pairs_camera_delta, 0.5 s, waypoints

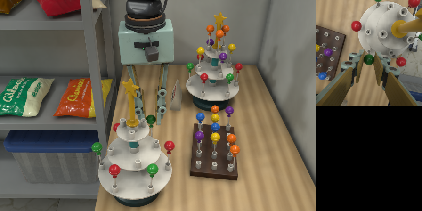R -20 24 851, 3 85 53, -100 5 -2, 25. Base. Camera 704, 0 -82 -58

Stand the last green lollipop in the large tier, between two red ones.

position x=+0 y=+7 z=+5 rotation rx=+0.5 ry=+0.0 rz=-0.1 grip=-1 | base forward=+0 left=+0 turn_left=+0.0
